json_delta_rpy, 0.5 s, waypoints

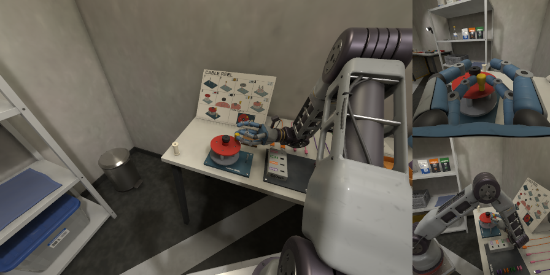R 790 -52 139, 17 98 11, 99 -17 -1, 32, tips 18 -24 146, 18 24 147, -18 15 149, -18 -15 149. Base. Head -10 39. Camera 322 175 514, 77 -14 -63, -17 -98 0

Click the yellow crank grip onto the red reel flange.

{"arm": {"position": {"x": 0.0, "y": 0.0, "z": -12.0}, "thumb": {"thumb_x": 0.0, "thumb_y": -1.6, "thumb_z": -0.1}, "index": {"index_x": 0.0, "index_y": 0.6, "index_z": -0.1}, "middle": {"middle_x": 0.0, "middle_y": -25.0, "middle_z": -11.7}, "ring": {"ring_x": 0.0, "ring_y": 23.8, "ring_z": -10.7}}, "base": {"forward": -0.2, "left": 0.0, "turn_left": 0.0}, "head": {"pan": -0.2, "tilt": 0.0}}
